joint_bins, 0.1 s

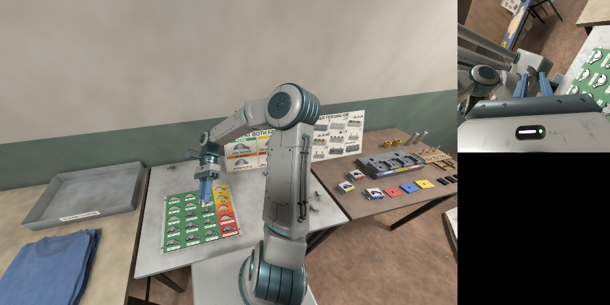R joints 27 37 48 115 13 89 87, 316 143 283, -85 28 -45, 53 53 -66, 23. Torso joints 570. Base. Camera 4 130 787, 71 -18 -68, -24 -97 0

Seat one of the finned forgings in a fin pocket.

129 129 127 127 118 117 133 0 129 128 128 128
